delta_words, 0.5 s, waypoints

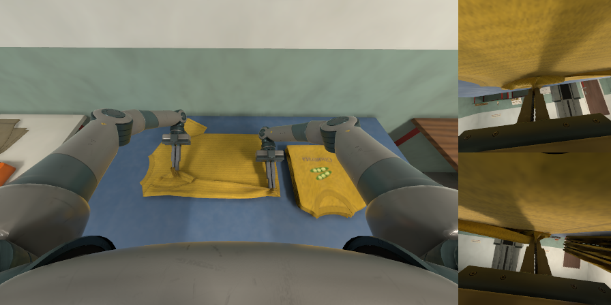R 196 670 265, 0 26 -97, 100 0 0, 3. L -261 660 350, 1 42 -91, 100 -1 1, 5. Base. Head 0 56. Camera 715, 0 83 56, 100 0 0

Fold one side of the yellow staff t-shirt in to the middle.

R down 5 away 9 tipaway 0 open 40 L down 2 away 8 tipaway 1 open 52 E501500
